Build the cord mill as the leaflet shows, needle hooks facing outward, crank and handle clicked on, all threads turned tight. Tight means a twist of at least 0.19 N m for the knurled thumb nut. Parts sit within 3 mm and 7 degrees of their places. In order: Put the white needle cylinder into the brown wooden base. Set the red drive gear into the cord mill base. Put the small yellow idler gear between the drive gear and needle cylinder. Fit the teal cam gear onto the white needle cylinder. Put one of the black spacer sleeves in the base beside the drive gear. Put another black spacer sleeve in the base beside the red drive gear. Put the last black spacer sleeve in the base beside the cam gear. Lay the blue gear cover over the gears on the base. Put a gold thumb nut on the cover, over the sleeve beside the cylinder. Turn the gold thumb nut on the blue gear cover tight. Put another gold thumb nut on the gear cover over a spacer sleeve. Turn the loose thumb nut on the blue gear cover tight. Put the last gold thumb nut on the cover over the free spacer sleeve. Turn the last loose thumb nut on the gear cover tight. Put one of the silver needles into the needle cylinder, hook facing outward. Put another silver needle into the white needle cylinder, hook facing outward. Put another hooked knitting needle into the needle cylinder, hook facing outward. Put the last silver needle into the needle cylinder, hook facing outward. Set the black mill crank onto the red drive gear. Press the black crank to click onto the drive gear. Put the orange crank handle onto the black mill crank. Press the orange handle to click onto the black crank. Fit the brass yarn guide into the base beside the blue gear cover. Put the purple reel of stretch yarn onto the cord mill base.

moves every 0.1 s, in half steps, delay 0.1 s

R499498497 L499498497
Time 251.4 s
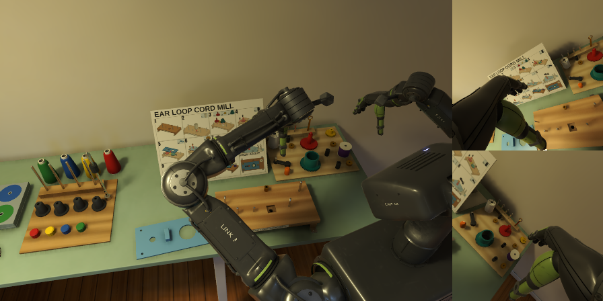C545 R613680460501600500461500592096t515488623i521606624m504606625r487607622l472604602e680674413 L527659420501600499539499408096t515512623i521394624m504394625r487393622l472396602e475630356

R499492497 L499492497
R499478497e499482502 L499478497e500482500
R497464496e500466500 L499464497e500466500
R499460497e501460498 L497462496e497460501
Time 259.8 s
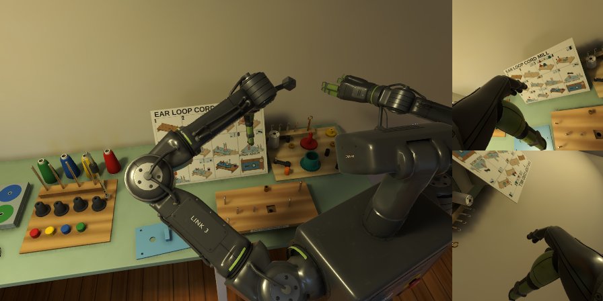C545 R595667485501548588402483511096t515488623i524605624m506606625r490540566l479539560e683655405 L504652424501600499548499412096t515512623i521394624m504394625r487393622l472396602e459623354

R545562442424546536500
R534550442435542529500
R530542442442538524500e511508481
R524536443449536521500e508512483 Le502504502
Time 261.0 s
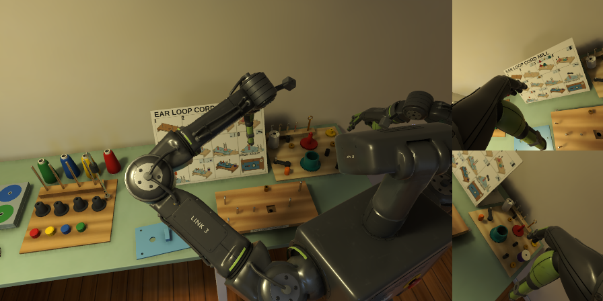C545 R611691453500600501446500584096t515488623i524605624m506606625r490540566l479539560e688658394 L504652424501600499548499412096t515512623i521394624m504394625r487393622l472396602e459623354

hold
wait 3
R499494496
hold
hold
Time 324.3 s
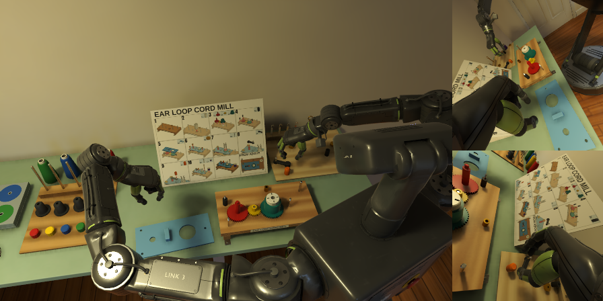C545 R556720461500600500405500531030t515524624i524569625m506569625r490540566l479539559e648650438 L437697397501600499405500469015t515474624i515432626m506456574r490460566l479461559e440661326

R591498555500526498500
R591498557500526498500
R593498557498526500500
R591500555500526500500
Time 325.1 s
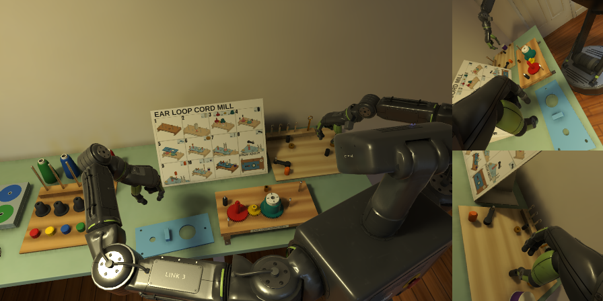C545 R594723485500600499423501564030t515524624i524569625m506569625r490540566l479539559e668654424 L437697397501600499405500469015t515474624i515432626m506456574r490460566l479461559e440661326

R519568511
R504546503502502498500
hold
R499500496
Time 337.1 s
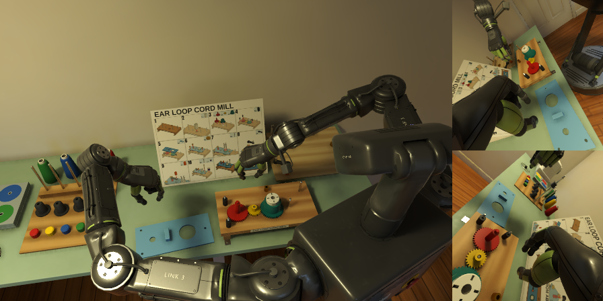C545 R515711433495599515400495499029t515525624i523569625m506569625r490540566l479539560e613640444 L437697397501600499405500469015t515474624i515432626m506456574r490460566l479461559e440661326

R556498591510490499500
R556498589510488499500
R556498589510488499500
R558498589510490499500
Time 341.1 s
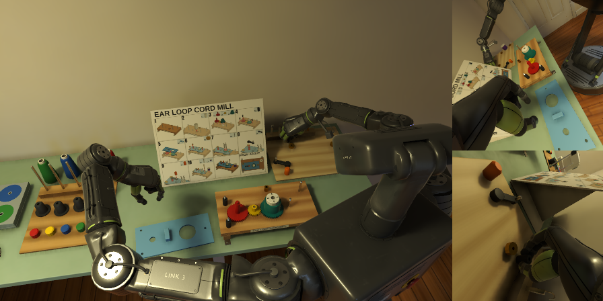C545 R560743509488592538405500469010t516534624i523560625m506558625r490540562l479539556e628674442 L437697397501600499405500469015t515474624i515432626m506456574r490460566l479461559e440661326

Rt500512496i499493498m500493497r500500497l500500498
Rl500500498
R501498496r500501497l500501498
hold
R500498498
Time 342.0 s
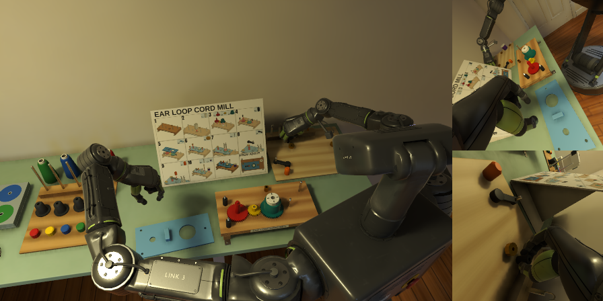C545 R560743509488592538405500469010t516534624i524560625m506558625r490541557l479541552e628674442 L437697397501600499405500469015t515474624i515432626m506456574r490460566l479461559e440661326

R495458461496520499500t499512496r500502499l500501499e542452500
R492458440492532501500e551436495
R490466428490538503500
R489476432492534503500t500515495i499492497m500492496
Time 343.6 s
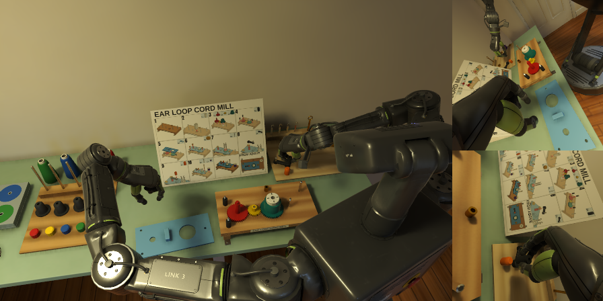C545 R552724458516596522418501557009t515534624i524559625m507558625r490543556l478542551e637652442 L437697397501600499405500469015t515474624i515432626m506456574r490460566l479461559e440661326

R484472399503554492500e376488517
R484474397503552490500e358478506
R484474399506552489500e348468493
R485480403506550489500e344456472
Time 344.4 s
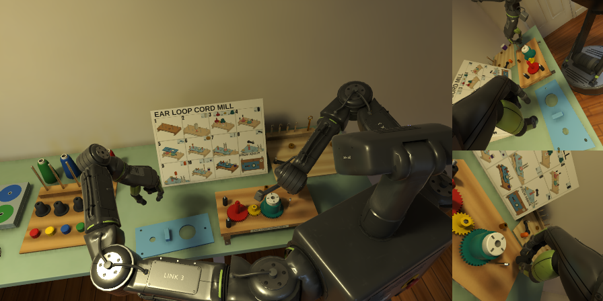C545 R546716419539592511474500596009t515534624i524559625m507558625r490543556l478542551e585642439 L437697396501600499405501469015t515474624i515432626m506456574r490460566l479461559e440661326

hold
hold
hold
R508502499499500508500
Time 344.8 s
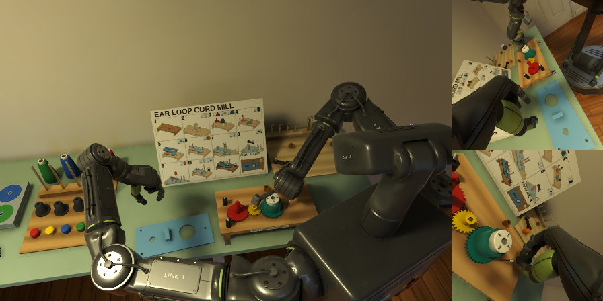C545 R547719418540591509477500597009t515534624i524559625m507558625r490543556l478542551e582641437 L437697397501600499405500469015t515474624i515432626m506456574r490460566l479461559e440661326

R514506500500500514500
R514510500500500512500
R508512499
R504512499500500502500
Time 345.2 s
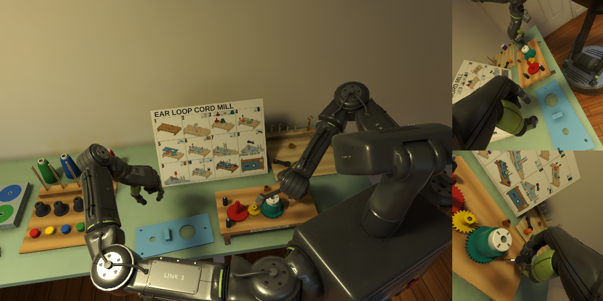C545 R548720418533594509477499597009t515534624i524559625m507558625r490543556l478542551e585642439 L437697397501600499405500469015t515474624i515432626m506456574r490460566l479461559e440661326

R502512498
R502516498
R502522498
R504524501
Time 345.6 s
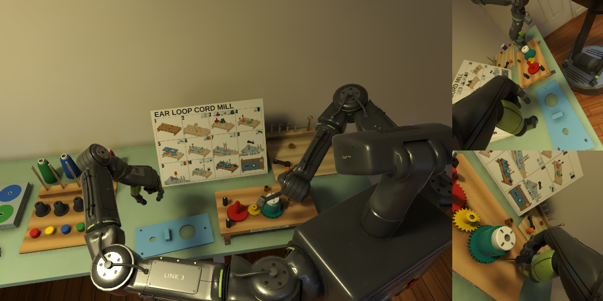C545 R548724418532594509477498597009t515534624i524559625m507558625r490543556l478542551e585645439 L437697396501600499405500469015t515474624i515432626m506456574r490460566l479461559e440661326

R504526501
R504526499
R504526499
R504526499
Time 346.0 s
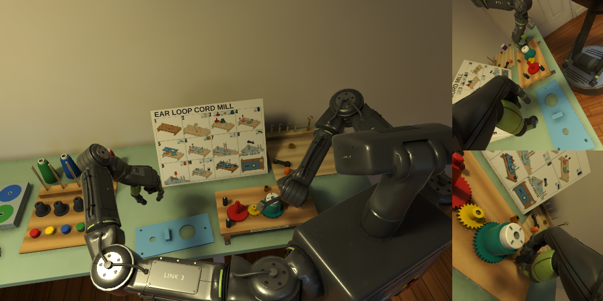C545 R548729418532594509477499597009t515534624i524559625m507558625r490543556l478542551e584649439 L437697396501600499405500469015t515474624i515432626m506456574r490460566l479461559e440661326

R504524501e490510497
R504514501t501516495i498491497m499492497e492502497
Re496502497
hold
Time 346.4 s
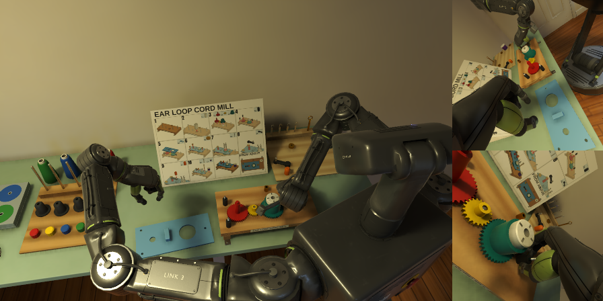C545 R548734418532594509477498597009t515534624i524559625m507558625r490543556l478542551e582651439 L437697397501600499405500469015t515474624i515432626m506456574r490460566l479461559e440661326

hold
Rt501512496i498494498m500494497
Rt500504499i499498499m500498499
Rt500499500i500501500m500501500
R504500499t500497500i501503500m500503500
Rt500495500i501505500m500505500
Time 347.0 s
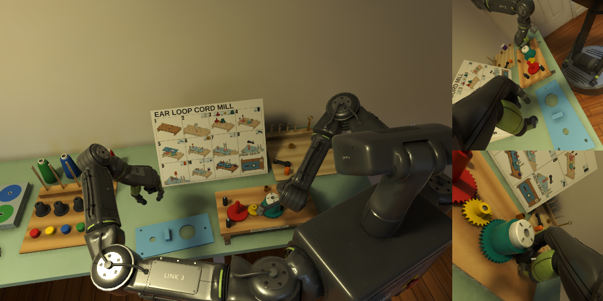C545 R548734418532594509477498597011t515533624i524560625m506558625r490543556l478542551e582651439 L437697397501600499405500469015t515474624i515432626m506456574r490460566l479461559e440661326

Rt500493500i500508500m500510500r500498504l500498504
Rt500495500m500508500l500499503
Ri499503500m500504500r500498507l501498506
Rl500499503
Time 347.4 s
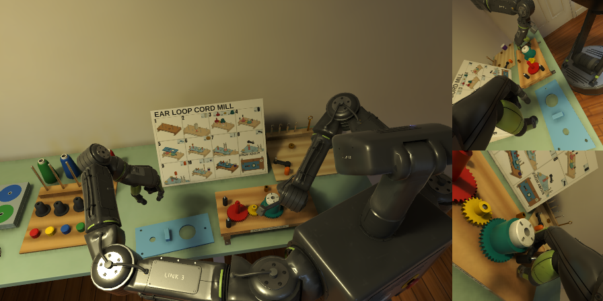C545 R548734418533594509477499597026t515527624i524567625m506567625r490541559l478541553e582651439 L437697397501600499405500469015t515474624i515432626m506456574r490460566l479461559e440661326

Rr500500504l500500503
Rr500500502l500500502
Rr500500502
Rr500500502
Rl501500501
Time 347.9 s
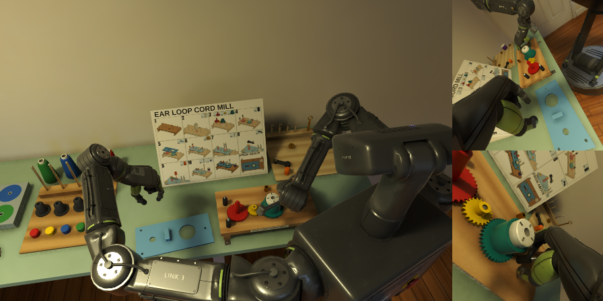C545 R548734418533594509477499597027t515526624i524568625m506567625r490541565l478540558e582651439 L437697397501600499405500469015t515474624i515432626m506456574r490460566l479461559e440661326

hold
R502500500
R504500501l500499501
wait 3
R502476500 L504518499500502500500
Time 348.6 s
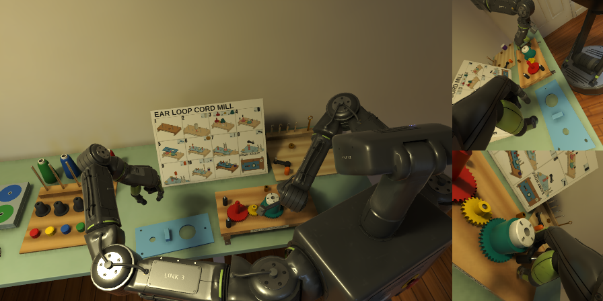C545 R548734418533594509477499597027t515526624i524568625m506567625r490541566l479539559e582651439 L437697397501600499405500469015t515474624i515432626m506456574r490460566l479461559e440661326

R502456500 L506542499500504500500
R503446505500498502500 L510566499500504502500
R506444515498494502500t500494500i500506500m500507500 L512582500500504502500e503526496
R510446546494486503500t500488500i500512500m500512500 L512590500502506500500e504530499
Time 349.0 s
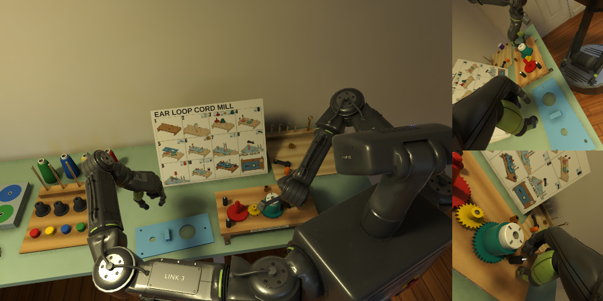C545 R548727418532594509476499597027t515526624i524568625m506567625r490541566l479539559e585647439 L438706396500600499404500471015t515474624i515432626m506456574r490460566l479461559e440664326

R516454575489476507500 L512592500502506500500e505534505
R521466594487468508500 L512592500500506500500e509538507
R524478602487464508500 L512588500500506500500e509532511
R524484604488464510500 L510570501e509528509
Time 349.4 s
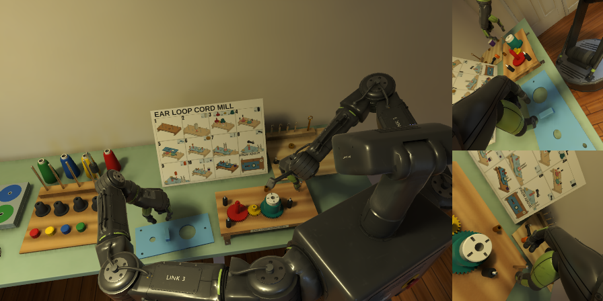C545 R551718432527596507461505592049t515515624i524579625m506579625r490541566l479539559e607637443 L440726396500600499403500475015t515474624i515432626m506456574r490460566l479461559e441671326

R522486602490462511500 L506550499502502502500e507524505
R522486600490462511500 L504526499e503512505
R522486602490462511500
R522486602490462511500
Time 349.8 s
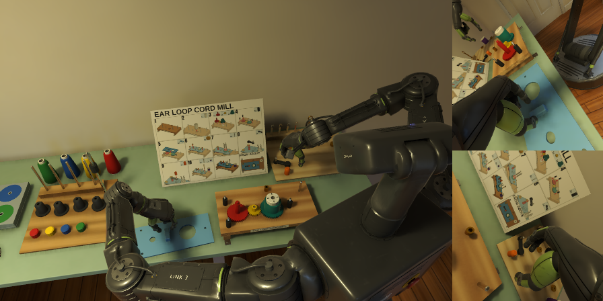C545 R555715455518598504437509577051t515514624i524580625m506579625r490541566l479539559e633638441 L441738396499600500403499477015t515474624i515432626m506456574r490460566l479461559e442676328

R522486602492462511500
R520486600494464511500
R521486598495464509500
R521488598497464510500
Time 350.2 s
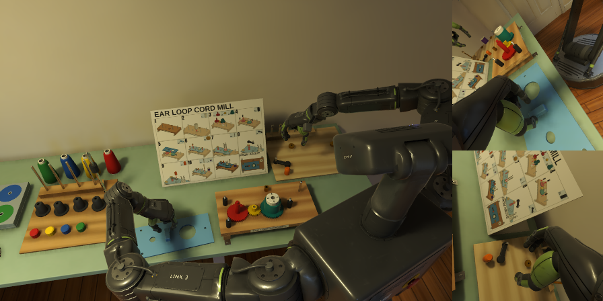C545 R559713477510600501418508557051t515514624i524580625m506579625r490541566l479539559e643642438 L441738397499600500403499477015t515474624i515432626m506456574r490460566l479461559e442676328

R521492598496464512500
R517504577499470510500
R511516552499478508500 L502498498
R507514525499488504500
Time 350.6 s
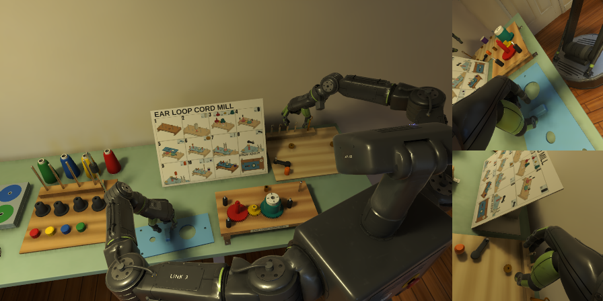C545 R562712497502600499406503535051t515514624i524580625m506579625r490541566l479539559e639650441 L441738397499600500403499477015t515474624i515432626m506456574r490460566l479461559e442676328

hold
hold
R500496498502500500500
hold
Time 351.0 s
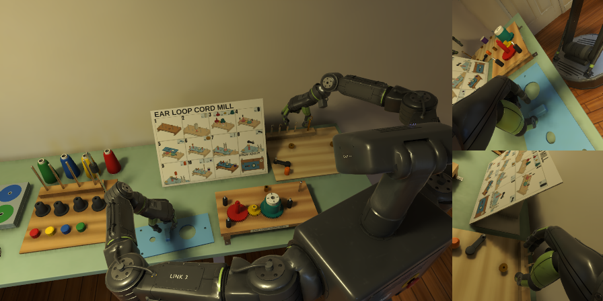C545 R563714500501600498405501530051t515514624i524580625m506579625r490541566l479539559e637653442 L441738397499600500403499477015t515474624i515432626m506456574r490460566l479461559e442676327

L500506498500500498500
L499524496
L499534496502500498500t500495500i500506500
L501532496
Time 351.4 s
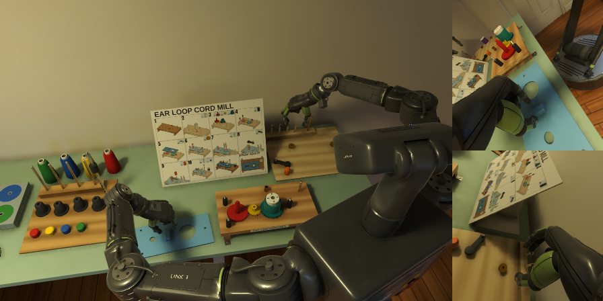C545 R563714501500600499405501530051t515514624i524580625m506579625r490541566l479539559e637653442 L441741396500600500403500477015t515474624i515432626m506456574r490460566l479461559e443677328

L500522498t500495500i500506500
Lt501496500i501506500
R502498498 L502500498t500496500
Lt500496500i500501499
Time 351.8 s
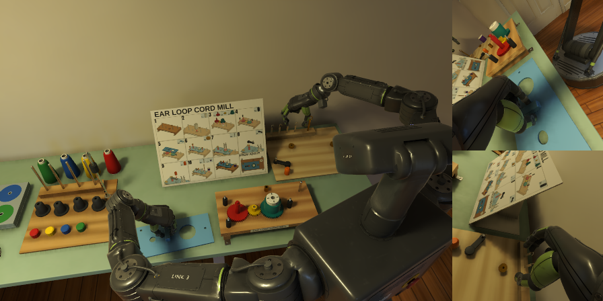C545 R563714500500600499405501530051t515514624i524580625m506579625r490541566l479539559e637653442 L441746396501600501403501477007t515469624i515438626m506456574r490460566l479461559e443680329

Lt501496499i501507498
Lt502483494i503520493m500500498r500500498l500500498
Lt504472487i506531485m500500497r500500497
Lt504467484i507534482m500500497l501500497
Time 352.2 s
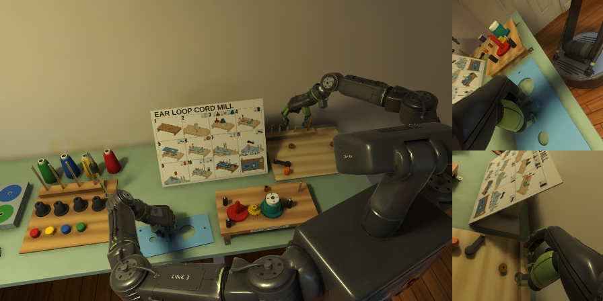C545 R563714501500600499405501530051t515514624i524580625m506579625r490541566l479539559e637653442 L441746396501600501403501477003t515467624i516442626m506456573r490460565l479461558e443680328

Lt504466484m500500497r500500497
Lm500500497r500500497l501499498
Lm500500497l500500498
Lm500500497r500500497l500500498
hold
L500486498m500500497r500499497l500499498
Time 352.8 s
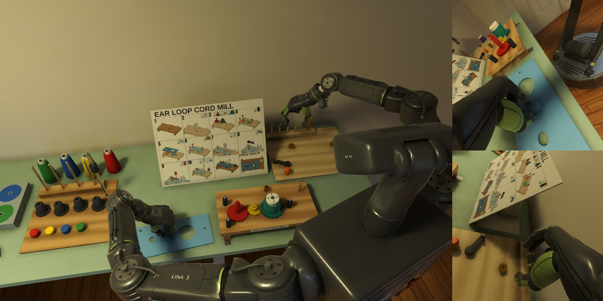C545 R563714500500600499405501530051t515514624i524580625m506579625r490541566l479539559e637653442 L441746396501600501403501477003t515466624i516442625m506456568r490460561l479460555e443680328

L500462498
L500430500
L502404500m500500497r500499498l500499498
L508390499e490458488
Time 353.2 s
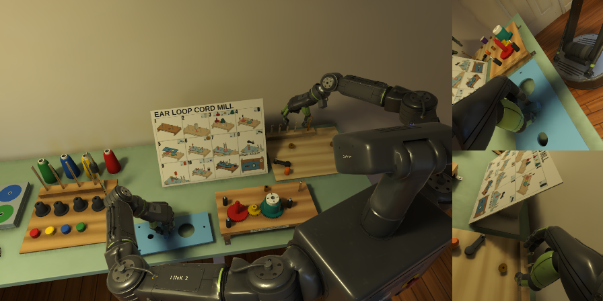C545 R563714501501600499405501530051t515514624i524580625m506579625r490541566l479539559e637653442 L440739396500600501403501477002t515466624i516442625m506456565r490459558l479459553e442677327

L518388501e489454494
L540406506m500499499r499499499
L573436514498502500500
L596464522500504500500
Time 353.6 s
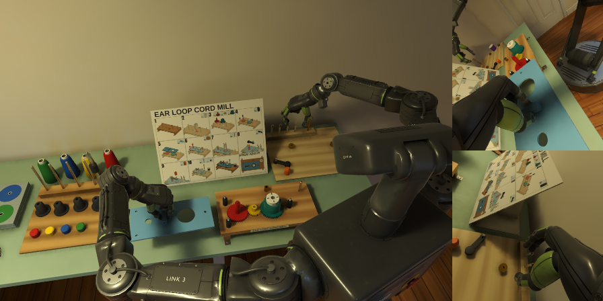C545 R563714500501600499405501530051t515514624i524580625m506579625r490541566l479539559e637654442 L445717397500600501403501477003t515466624i516442625m507455563r490458556l478459551e440668324

L606480525500504500500
L608486523500504498500
L610488521500504498500e506500529
L608490521500504500500e509500538
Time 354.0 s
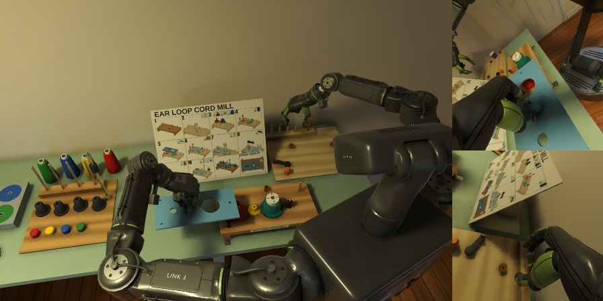C545 R563714501500600499405501530051t515514624i524580625m506579625r490541566l479539559e637654442 L466712402500600500402500480003t515466624i516442625m507455563r490458556l478459551e441669328

L608488521500504500500e512500546
L608488523
L606488523500502498500
L604490521500504498500
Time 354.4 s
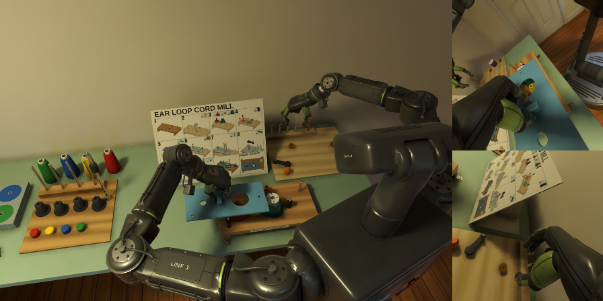C545 R563714501500600499405501530051t515514624i524580625m506579625r490541566l479539559e637653442 L490710408500600500402500483003t515466624i516442625m507455563r490458556l478459551e443669337

L600496520
L582506518502502500500e525502552
L555520510502502500500
L526522502
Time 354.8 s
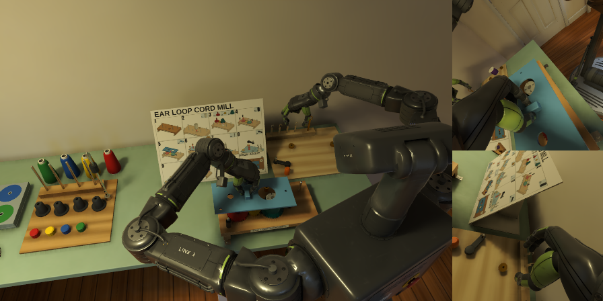C545 R563714501500600499405501530051t515514624i524580625m506579625r490541566l479539559e637653442 L511710413500600500401500485003t515466624i516442625m507455563r490458556l478459551e448670350

L508512497
hold
L498498498
hold
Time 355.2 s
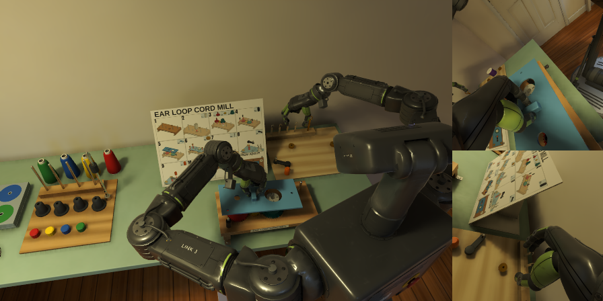C545 R563714501500600499405501530051t515514624i524580625m506579625r490541566l479539559e637653442 L514713413500600500401500485003t515466624i516442625m507455563r490458556l478459551e450671351

L498496498500500498500
L498498498
L498506500501500496500
L498516502501498494500
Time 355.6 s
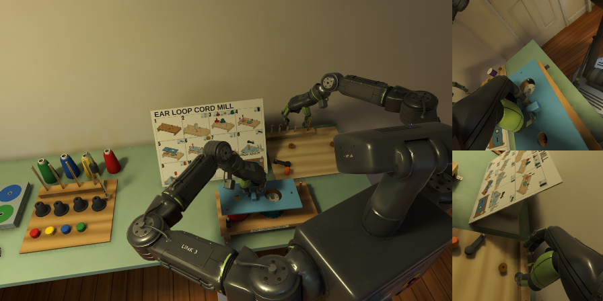C545 R563714501500600499405501530051t515514624i524580625m506579625r490541566l479539559e637653442 L514714414501600500401501486003t515466624i516442625m507455563r490458556l478459551e450671351

L500520500501496494500
L500520498501498496500
L500512498
hold
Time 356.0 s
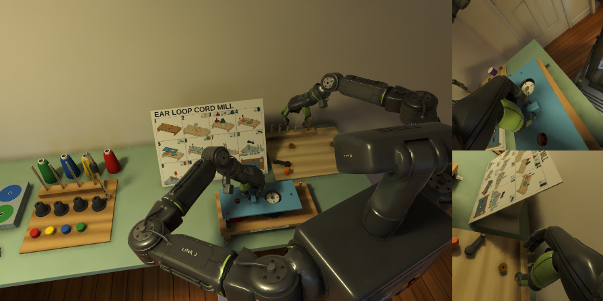C545 R563714501500600499405501530051t515514624i524580625m506579625r490541566l479539559e637653442 L514719414505600500401505484003t515466624i516442625m507455563r490458556l478459551e450675350

hold
hold
Lt506467484r500499500
hold
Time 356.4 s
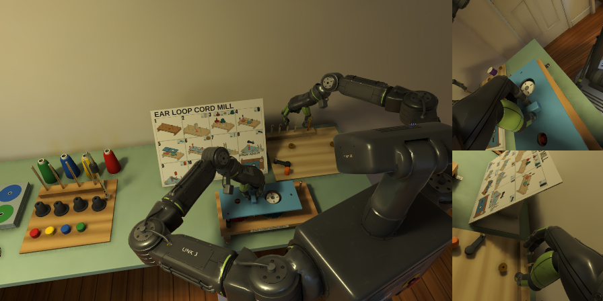C545 R563714501500600499405501530051t515514624i524580625m506579625r490541566l479539559e637653442 L514719414505600500401505484003t515466624i516442625m507455563r490458556l478459551e450675350

L499496496
hold
hold
hold
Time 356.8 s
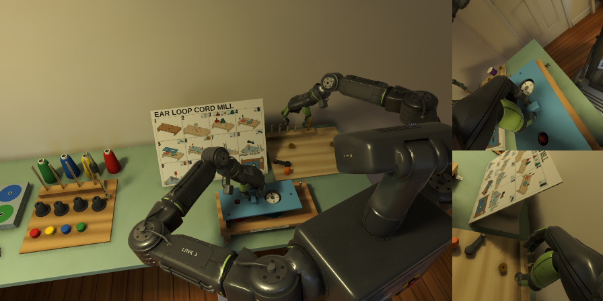C545 R563714501500600499405501530051t515514624i524580625m506579625r490541566l479539559e637653442 L514719414505600501401505484003t516466624i516442625m507455563r490457556l478459551e450675350

L498500498502502500500
L498504498502504500500
L500508498
L501512496
L501512496
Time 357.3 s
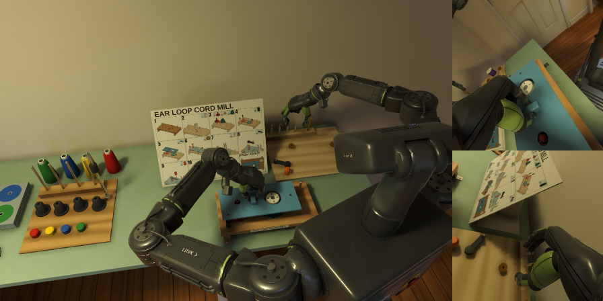C545 R563714501500600499405501530051t515514624i524580625m506579625r490541566l479539559e637653442 L514720414505600501401505486003t516466624i516442625m507455563r490457556l478459551e450676350

L498512498
L500510498
L500510498
L500510498
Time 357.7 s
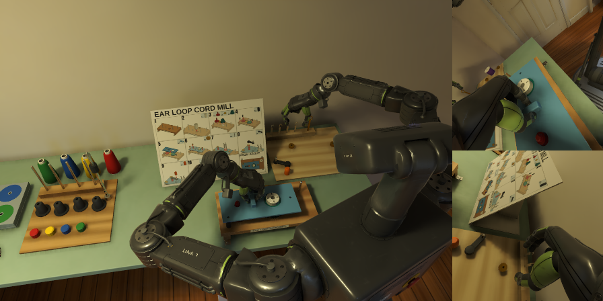C545 R563714501500600499405501530051t515514624i524580625m506579625r490541566l479539559e637653442 L514723414505600501401505486003t516466624i516442625m507455563r490457556l478459551e450677350

L498512498
L501512496
L500510498
L500504498
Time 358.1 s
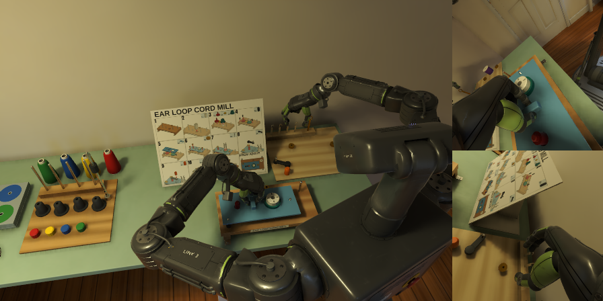C545 R563714501500600499405501530051t515514624i524580625m506579625r490541566l479539559e637653442 L514727414504600501401505486003t516466624i516442625m507455563r490457556l478459551e451679349

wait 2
L498500498t502482494i503518493
Lt500501500i500501500
Lt500502500i500498500
Lt500504500i500496500
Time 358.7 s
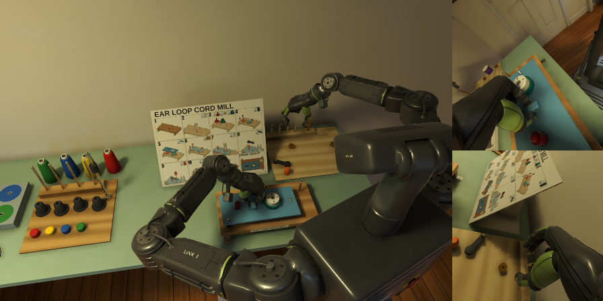C545 R563714501500600499405501530051t515514624i524580625m506579625r490541566l479539559e637653442 L514727414505600501401505486004t516467624i516441626m507455563r490457556l478459551e451679349

Lt500506500i499494499m500500502r500501502l500501501
Lt500506500i499494499m500502506r500502504l501503503
Lt499506501i499496500m500501505r500501503l501502505
Lt500505501i500499500m500501507r500501506
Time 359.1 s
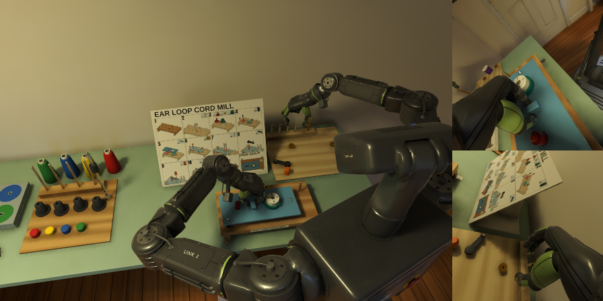C545 R563714501500600499405501530051t515514624i524580625m506579625r490541566l479539559e637653442 L514727414505600501401505486010t516471624i515435625m507455565r490458558l478460552e451679349

Lt499505501m500499504l500500502
Lm500499504r500501505l500499503
Lm500500502r500500502
Lm499500502r500500502l500500503
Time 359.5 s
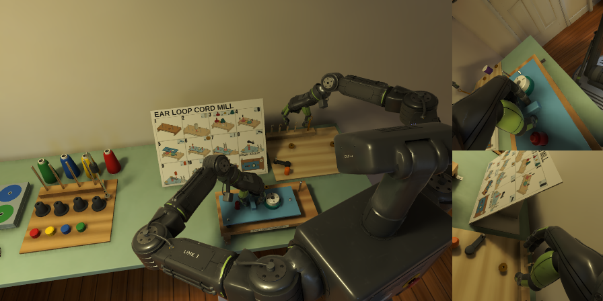C545 R563714501500600499405501530051t515514624i524580625m506579625r490541566l479539559e637653442 L514727414504600501401505486013t515473624i515434625m507456571r490459564l478461556e451679349

hold
Ri500501501m500499500 Lm500500502
Rt500494501i498508502m499489495 Ll501500501
Rt500485501i495517501m499474480 Lt500503501
Rt500478499i494522498m499468462
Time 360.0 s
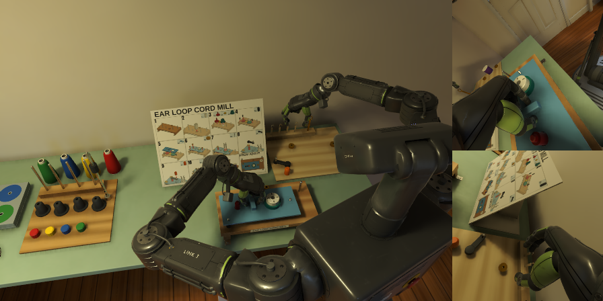C545 R563714501500600499405501530052t515513625i523582626m506577625r490541566l479539559e637653442 L514727414504600501401505486013t515473624i515434625m506456574r490460566l478461559e451679349

Rt500480498i494517497m500476458
Rm500490470
Ri497503499m501497489 Lt499502501
Rm501500495
